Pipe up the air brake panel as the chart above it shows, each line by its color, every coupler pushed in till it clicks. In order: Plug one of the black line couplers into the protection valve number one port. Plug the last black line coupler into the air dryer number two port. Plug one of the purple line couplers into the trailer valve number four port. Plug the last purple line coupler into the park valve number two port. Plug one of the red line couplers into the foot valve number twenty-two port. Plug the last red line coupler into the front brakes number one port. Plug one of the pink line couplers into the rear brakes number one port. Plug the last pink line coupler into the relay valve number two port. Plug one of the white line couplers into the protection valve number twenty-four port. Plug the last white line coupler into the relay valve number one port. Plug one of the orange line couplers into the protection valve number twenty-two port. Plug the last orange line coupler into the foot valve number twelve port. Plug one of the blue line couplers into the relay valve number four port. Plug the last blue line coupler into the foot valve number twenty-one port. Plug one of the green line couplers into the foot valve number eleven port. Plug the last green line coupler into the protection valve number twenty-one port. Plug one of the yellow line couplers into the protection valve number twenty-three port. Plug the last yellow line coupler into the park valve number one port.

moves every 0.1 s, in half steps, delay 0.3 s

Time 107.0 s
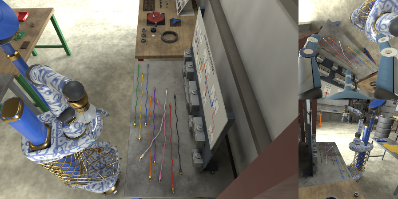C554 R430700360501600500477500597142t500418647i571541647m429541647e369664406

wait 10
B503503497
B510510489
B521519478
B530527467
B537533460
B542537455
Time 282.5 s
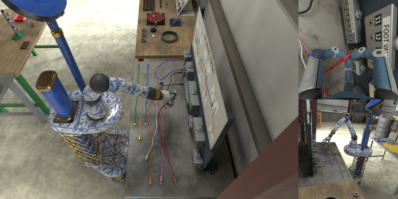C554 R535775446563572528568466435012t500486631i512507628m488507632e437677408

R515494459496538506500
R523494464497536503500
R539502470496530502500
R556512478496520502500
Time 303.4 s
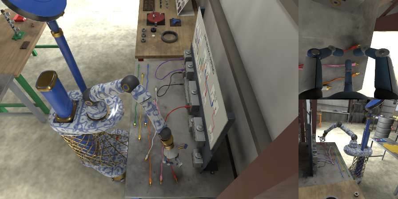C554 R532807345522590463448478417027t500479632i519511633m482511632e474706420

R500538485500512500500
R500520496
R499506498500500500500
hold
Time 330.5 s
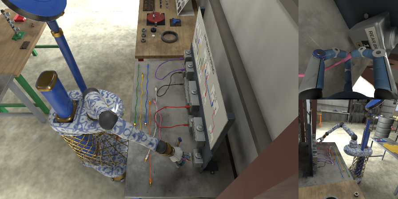C554 R549809357565576498535467412014t500488632i513507631m484508632e444713373

hold
hold
hold
hold
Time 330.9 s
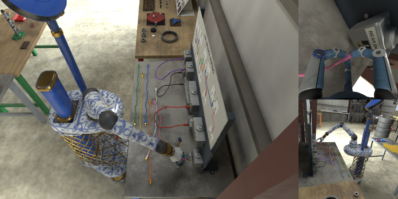C554 R549809357565576498535467412014t500488632i513507631m484508632e444713373

hold
hold
hold
R503498503500494500500i500499500m504496498
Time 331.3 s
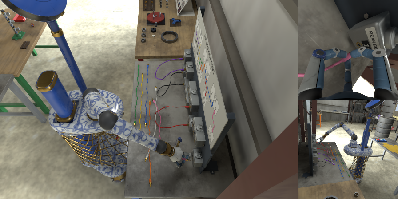C554 R549809357565576498535467412014t500488632i513507631m484508632e444713373

R506496504502486499500
R508494503502482499500e482532473
R508494503500482500500m504497498
R508494503500486500500m504496497
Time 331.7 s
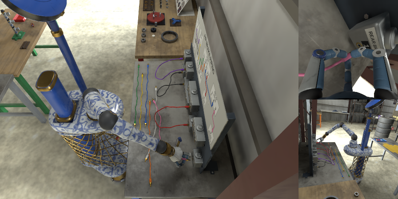C554 R549809357565576500538467414014t500488632i513507631m484508632e443715371

R506496504500490500500
R504500500500494500500
R505506496
R507506495
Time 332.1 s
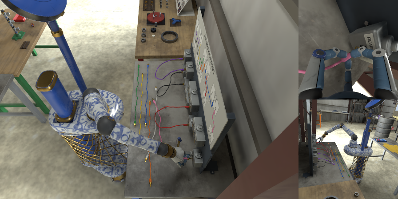C554 R551808358565576507547467418014t500488632i514507631m484508632e441720368

R507504495
R506502499
R507500501
R507496501501502497500t500505496i498500499m506496496
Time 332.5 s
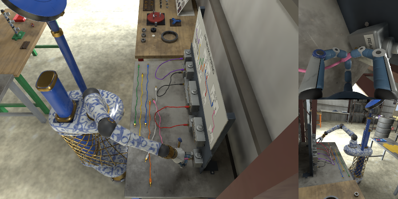C554 R552809357565576509549467419014t500488632i514507631m484508632e442722368

R506494499502504495500t500506496i497500499m507495496
R508494499500506491500
R506494499502508488500i499500500
Ri501500501
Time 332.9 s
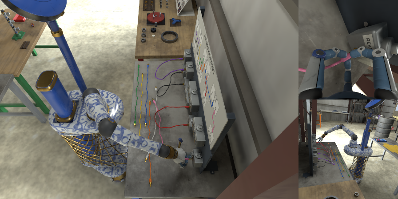C554 R553808357566575508548467419013t500488632i512506630m484508632e442722368

R504498498500502496500i497499498m507496496
hold
hold
R504498500501500493500t500507494i498499498m508495495
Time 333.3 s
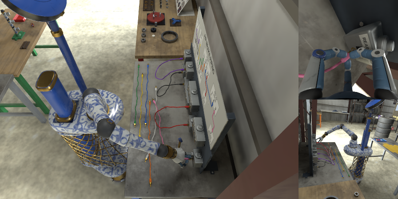C554 R553808357570571506543465417012t500488632i511506630m484507632e441722367

R504498500502500484500t499510493i496497497m511493493
R506498499502500480500
R509496500502500480500i497498498
R508496499501500482500i499499500
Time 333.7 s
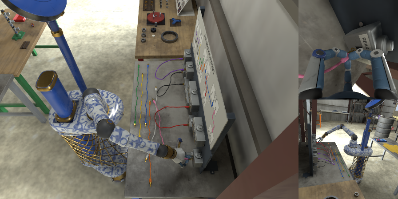C554 R554808357574567507541463416009t500488632i507504627m485508631e438725365

R506496499500500485500
R506498499500500491500i499500500
hold
R504498500501500497500
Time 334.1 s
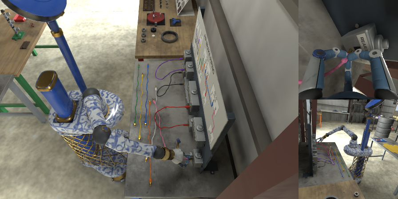C554 R555807357581558507536459416008t500488632i505503626m485508632e433732361

hold
hold
hold
hold
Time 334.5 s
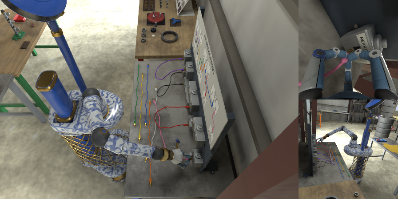C554 R555807357582556507535459416008t500488632i505503626m485508632e432733360

hold
hold
R502498499500502496500t500505496i499500500m506496497
R495500498500504491500t500499500i499500500m501500500
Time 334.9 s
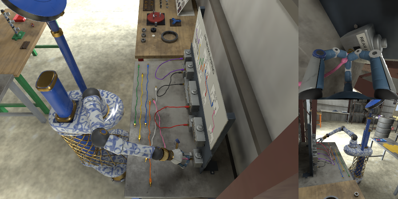C554 R555807357582556507535459416008t500488632i505503626m485508632e432733360

R488504497500506491500i501500500m499500500
R481508497500506491500t500498500i502501500m498500500
R480508498500506489500t500498499i503502500m497501499
R482508499500506491500t500498500i503502500m497501500
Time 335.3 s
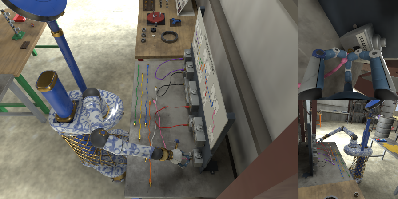C554 R554807357585553506532458415008t500487632i505503626m485509632e429735359

R488506498500504496500t500498500i502501500m498501500
Rm501500500
Rm502499500
Rt500503501i504502506m502500501
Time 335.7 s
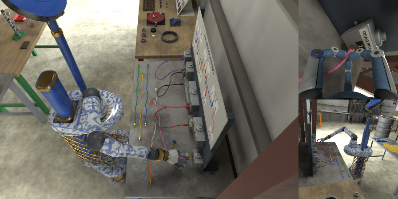C554 R550809356588548502526456414015t500485632i509505626m482510632e425738357

Rt500505501i502501506m503498501
Ri505503505m504498501
R503500501t500505500m504498500
Rt500505500m505498500
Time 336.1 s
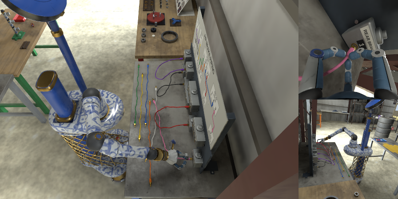C554 R550809356588547502525456414015t500486633i511506629m483510632e425738357

Rt500503500m505497500
Rt500499500m504497500
Rt500504497i495497497m505497496
Rt500513490i484491488m515491486
